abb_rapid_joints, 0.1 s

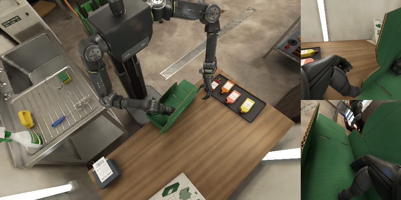R joints 11 18 -36 98 32 -60 -20, 441 -34 14, 4 -1 -100, 58 82 1, 74, tips 12 -3 104, 18 81 106, 4 87 105, -11 83 102, -20 81 89. L joints 76 53 -129 86 54 17 79, 499 202 57, -9 -70 -71, -99 12 0, 53, tips 13 -7 104, 18 -72 105, 3 -72 105, -10 -73 102, -23 -72 93. Torso joints 859. Base. Camera 664 -282 945, -38 21 -90, 65 75 -10
T_ROB_R: MoveAbsJ [11.4,18.1,-36.3,98.3,31.9,-60.0,-20.4], vmax, fine, tool0;
T_ROB_R: g_MoveTo 74.1;
T_ROB_R: Set_thumb [11.8,-2.8,104.2];
T_ROB_R: Set_index [17.9,81.0,105.7];
T_ROB_R: Set_middle [4.3,86.7,105.0];
T_ROB_R: Set_ring [-10.5,83.0,101.9];
T_ROB_R: Set_little [-19.8,81.3,89.0];
T_ROB_L: MoveAbsJ [75.8,52.6,-129.1,86.1,54.2,17.0,79.3], vmax, fine, tool0;
T_ROB_L: g_MoveTo 52.6;
T_ROB_L: Set_thumb [12.7,-6.7,104.3];
T_ROB_L: Set_index [17.7,-72.1,105.3];
T_ROB_L: Set_middle [3.2,-71.8,105.2];
T_ROB_L: Set_ring [-10.3,-72.5,102.3];
T_ROB_L: Set_little [-22.5,-71.8,92.6];
Set_torso [859.4];
Set_base [0.0,0.0,0.0];

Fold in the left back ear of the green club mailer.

T_ROB_R: MoveAbsJ [10.9,18.3,-36.0,96.7,32.4,-58.0,-21.2], vmax, fine, tool0;
T_ROB_R: g_MoveTo 57.0;
T_ROB_R: Set_thumb [12.9,5.2,105.8];
T_ROB_R: Set_index [17.9,77.6,106.1];
T_ROB_R: Set_middle [3.2,80.7,105.3];
T_ROB_R: Set_ring [-10.8,83.1,101.9];
T_ROB_R: Set_little [-23.3,83.3,88.0];
T_ROB_L: MoveAbsJ [76.0,52.3,-129.2,85.9,54.2,17.0,79.7], vmax, fine, tool0;
T_ROB_L: g_MoveTo 52.0;
T_ROB_L: Set_thumb [12.8,-7.2,104.2];
T_ROB_L: Set_index [17.7,-72.5,105.4];
T_ROB_L: Set_middle [3.0,-72.1,105.2];
T_ROB_L: Set_ring [-10.3,-72.7,102.2];
T_ROB_L: Set_little [-23.3,-75.1,91.2];
Set_torso [858.5];
Set_base [0.1,-0.1,0.0];
